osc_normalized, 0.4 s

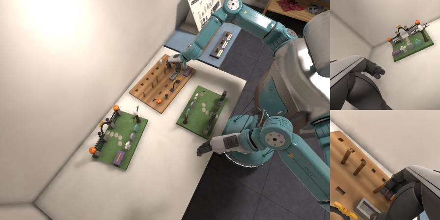R 630 -302 103, -1 0 -100, 76 -65 -1, 42, tips 15 18 124, 21 75 126, 4 75 125. L 548 256 323, 0 0 -100, -100 0 0, 96, tips 15 12 123, 21 -106 124, 4 -106 125. Base. Camera 729 392 941, -2 -45 -89, -100 9 -2

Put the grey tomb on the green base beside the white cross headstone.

[0.008, -0.048, -0.229, 0.006, 0.000, -0.004, 0.13, 0.000, 0.000, 0.000, 0.000, 0.000, 0.000, 0.000, 0.000, 0.000, 0.000, 0.000, 0.000, 0.000, 0.000, 0.000, -1.00, 0.000, 0.000, 0.000, 0.000, 0.000, 0.000, 0.000, 0.000, 0.000, 0.000, 0.000, 0.000]
